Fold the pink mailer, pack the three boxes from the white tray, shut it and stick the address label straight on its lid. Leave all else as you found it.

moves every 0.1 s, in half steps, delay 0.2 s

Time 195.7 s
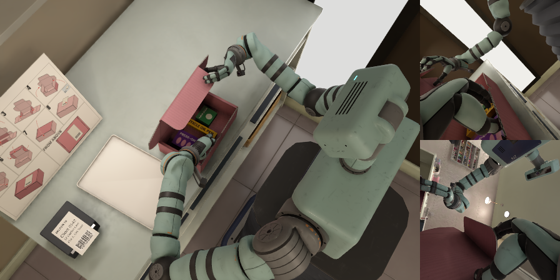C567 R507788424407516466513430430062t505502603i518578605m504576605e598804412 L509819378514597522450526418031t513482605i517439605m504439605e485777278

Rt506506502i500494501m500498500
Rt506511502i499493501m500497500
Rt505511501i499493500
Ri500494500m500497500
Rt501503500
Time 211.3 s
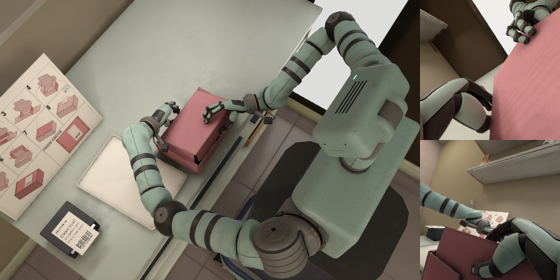C567 R515807393436555446425440528045t514509605i517566606m504569605e609765454 L483821408536589529470541414019t512477604i517445605m504446606e487773312

hold
Lt503499500
R499498498500502500500
R498496494500504490500
R499496488501508477500
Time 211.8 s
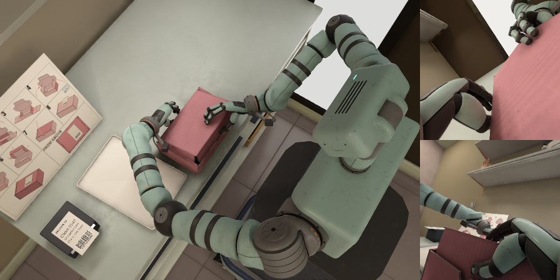C567 R515807393435554446426439528046t514509605i517567606m504569605e609766454 L483821408536589529470541414019t512476604i517445605m504446606e487773312

R500496483503510466500m500498500
R502498482503510459500t500505500i500498500m500497500
R503502483501508453500t501507500i500497500
R502506486501506448500t501500500i500502500m499499500 L499496498t501500500i500499500m500499499
R505508489501504456500t500498500 L491492501t499501500
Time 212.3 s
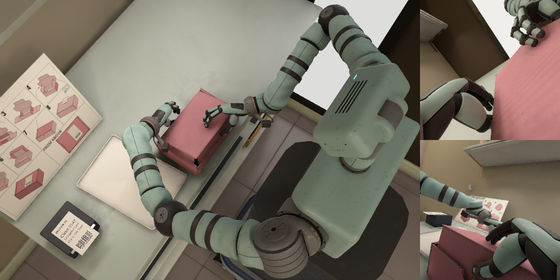C567 R515808391448570451414460533044t513511605i517566606m504570605e602758456 L483821408536589529470541414018t514476604i517445605m504446606e487773312

R505512494500502466500e445440492 L482484503t498501500
R504514495501502477500e457458491 L474456484
R502512496501500487500m500497500e469476490 L464426459
R502510496503500493500e478484493 L465428439501492502500
R502508496502500496500e483492493 L470446426503480505500
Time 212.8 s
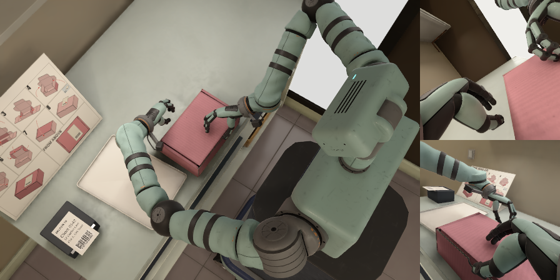C567 R516812389471583453408489536046t513511605i517568606m504570605e586742455 L478814406536589529470541414020t513477604i517444605m504445605e485771311

R502504496500500497500e489494495 L478460408507456507500
Rm499497500 L490470395511438512500
L502478416512448511500
L511488453509468506500e485422447
R501500502 L509492472507478503500e474378498
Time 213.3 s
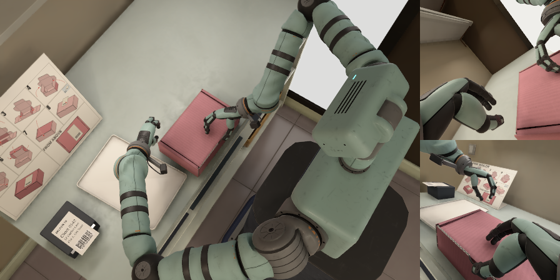C567 R517813389473584454407491536045t513510605i517568606m503569605e583739454 L471803383515589544499544410020t513477604i517444605m504445605e478761277

L508490473508480501500e474358523
L505490465507478503500e488384528
L496494459503474505500e498426511
L497494461505474507500
Rm499501501 L496496445507468510500
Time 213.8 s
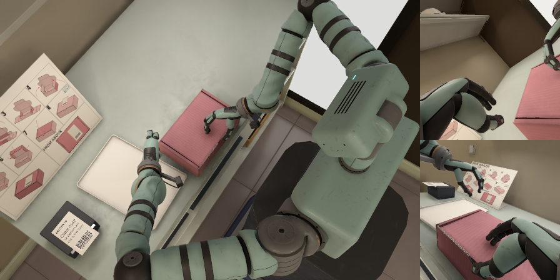C567 R516813389474584453407491536044t513510605i517568606m504567605e583739454 L471800374501585552517551416020t513477604i517444605m504445605e473732274

L487496411512458514500
L472500383517454517500
Rm499501501 L455504366518456519500
Rm499502501 L439510357519458521500
L428514351520460522500e536518433
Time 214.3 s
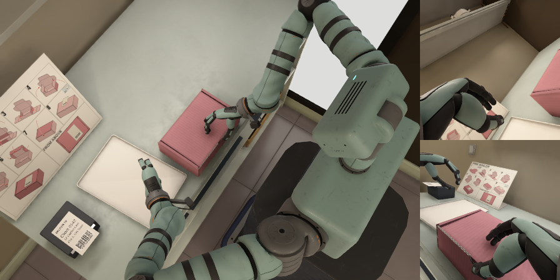C567 R517813389474584453407491536045t513510605i517568606m503567605e583739454 L463800347468576556540565435020t513477604i517444605m504445605e479729256

Rm500502500 L423516351520462522500e528516453
L422518357520464522500e520524469
L429522374519468521500e510530483
L440524396517474517500
Rm500502501 L454526427513482515500
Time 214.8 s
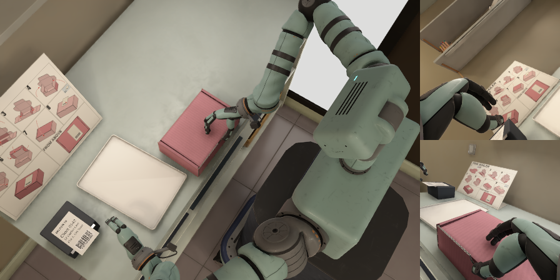C567 R517813389474585454407491536045t513510605i517568606m503568605e583739454 L442804308436556552543583464020t513477604i517444605m504445605e486735244

L471530462510488515500
Rm500503501 L480536489509494513500
L486542508507498510500
L491532511505500507500
L497514507
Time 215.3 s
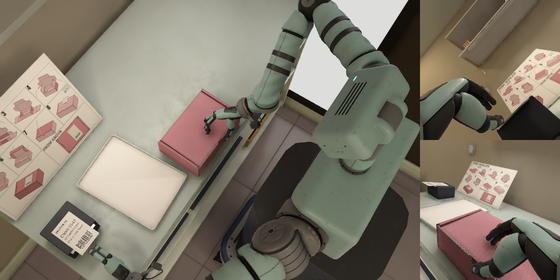C567 R517813389474585454407491536045t513510605i517568606m504568605e583739454 L433814298425542551535591477020t513477604i517444605m504445605e485749248

Rm499503501
hold
Rm499504501
hold
L501496502
L501496504
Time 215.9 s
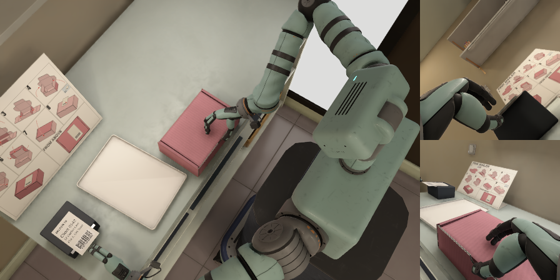C567 R517813389474585454407491536045t513510605i517568606m503569605e583739454 L432816299424541551534591478020t513477604i517444605m504445605e484751249

hold
hold
hold
R503488500t500505500i500495500m500496501 L494502512t500496500i500504500m500504500
R501478502500498500500e497476500 L486506522t500496499i500502500m499500500
R499476513506488505500i500495500m500494500e501462502 L483502521t500498500m500501500
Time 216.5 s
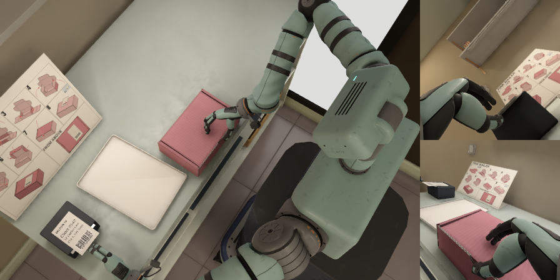C567 R517813389474585453407491536045t513511605i517568606m503569605e583738454 L432816300424541551534591478020t513477604i517444605m504445605e484752250

R497478527511476512500t500505500i500494500m500494500e507456503 L484498516t500499500i500501500
R494480543518460519500i500494500m500493500e520458508 L490496510t500495499i500503499m500502500
R491482557527444525500t500505500i500494500m500494500e547482518 L493496507t499497500i500504500m500504500
R490484566532434529500t500505500i500494500m500493500e572524526 L496496505t499497500i500504500
R489488571533428530500t500505500i500494500m500493500 Lt500498501m500504501
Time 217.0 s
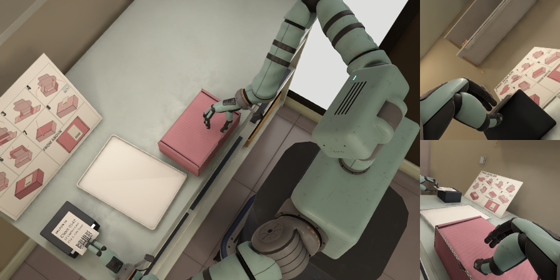C567 R515808396475587457403478512029t513518605i517559606m503560606e588729456 L427817304424541551534591478011t513472604i517448605m504447605e483753254

R489492576535430529500t500505499i500494499m500493499 Lt500497500i500504500m500504500
R493494578535436529500t500505499i500494499m500493499e564616497 Lt500496500i500499500m500499500
R496494564527448525500t500505500i500495500m500494500e525576490 Lt500496500m500499500
R494492541518460519500i500496500m500495500e499540491 Lt500496500m500499500
R497494519510476510500t500504500i500496500m500494500e494516495 Lt500498500i500501500m500501500
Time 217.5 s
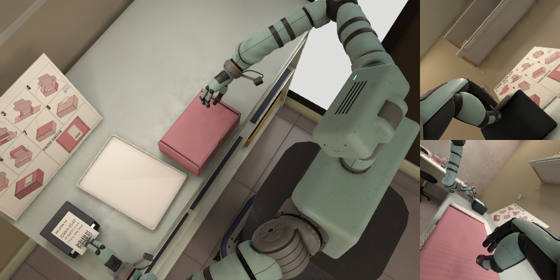C567 R512806416474592470426461445012t513525604i517549605m503549605e606752458 L427817305424541551534591478005t513467604i517450605m504450605e483754254

Rt500505500i500495500 L502496499t500496498i500504499m500503499
Rt499505500i500495500 Lt501493497i500507498m500504498
Rt499505500m500498500 Lt501490496i500508497m500504498
Rt500505500
Rt500502500
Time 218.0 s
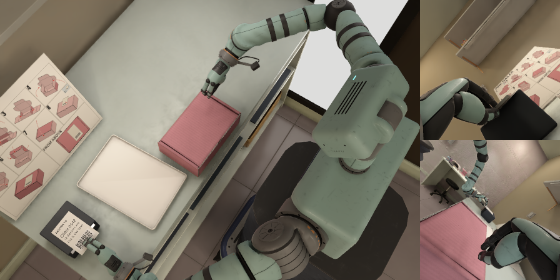C567 R511805420472592472438461432000t513531605i517543606m503543606e605754458 L426817305424541551534591478000t513464604i518452605m504451605e483753254

Rt501506498i500495499m500498499 Lt501492497
Rt501510496i499492497m500497498 L503484498501500504500m500504499
Rt501510496 L503468498503500508500
Rt501504499i500498499m500500499 L506452498507500510500
L508436497509500513500e499472488
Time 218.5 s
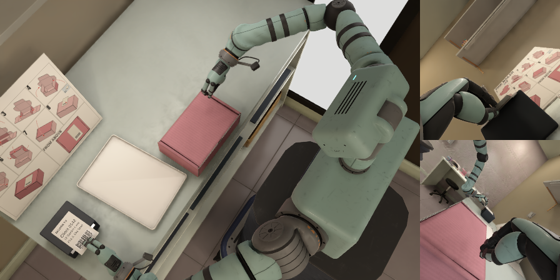C567 R511805420473592472438461432000t512535604i517541605m503540605e605753458 L426815305423539551532592478000t513462603i518453604m504452605e483752253

Rt501504499 L511418495510500515500e502458482
L514406492510500515500
Rt501504498 L517430500508500511500
L521466512505502507500
Ri501500500 L533488530503502505500
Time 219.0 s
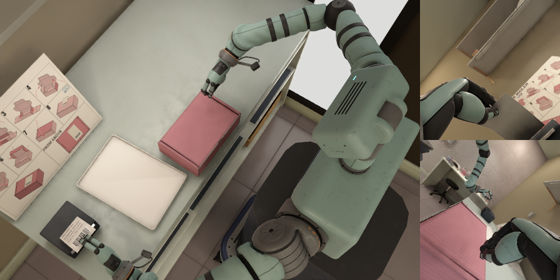C567 R511805420473592472438461432000t512534605i518540605m503541604e605754458 L428797303420527553523596485000t513462603i518453604m503452605e484743247

L550496551502502503500
Rt501504499 L567498568501502502500
L583498584e490532524
Ri499500500 L596496596501502502500e488546535
L604498608e490564546
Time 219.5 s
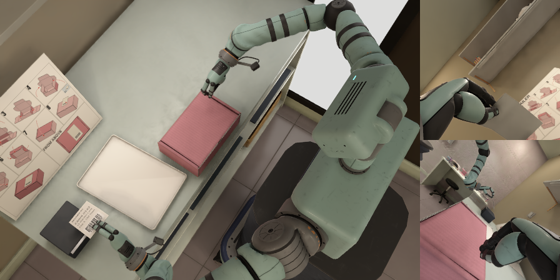C567 R511805420473592472438461432000t512534604i519540605m503541604e605754458 L442794316419523554519597487000t513462603i518453604m503452605e484747249

L612498615501504502500e497582556
L616498621e505594570
L619498622e515604585
L620498623500502503500e527608595
L618498620m500504498e543602604
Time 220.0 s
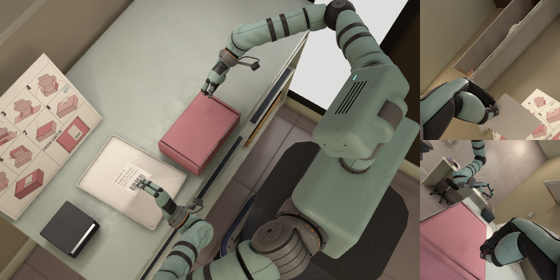C567 R511805420473592472438461432000t512534604i518541605m503541604e605753458 L471793347420522555518598488000t513462603i518453604m503452605e484770266

L613498616e554588609
L607498608500504500500e560572607
L600498598e561556601
L583498584e557538589
L568498570e551524574
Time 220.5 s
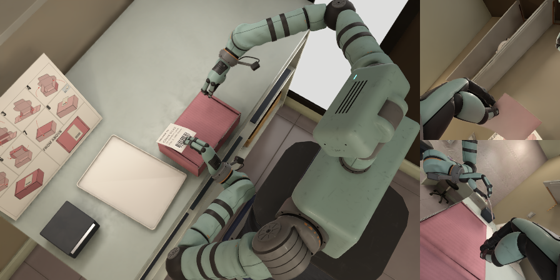C567 R511805420473592472438461432000t512534604i518541605m503541604e605753458 L498793376420521556517598488000t513462603i518453604m503453605e496790288

R500496497 L552498549e538514554
L536500531
L522520514
L512538499
L505530494
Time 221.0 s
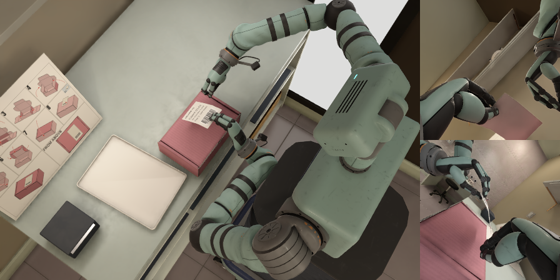C567 R511805421472592472438461432000t512534604i518541605m503541604e605753458 L516794394420521556517598488000t513462603i518453604m503453605e510798307

hold
hold
hold
hold
L500498497501500502500
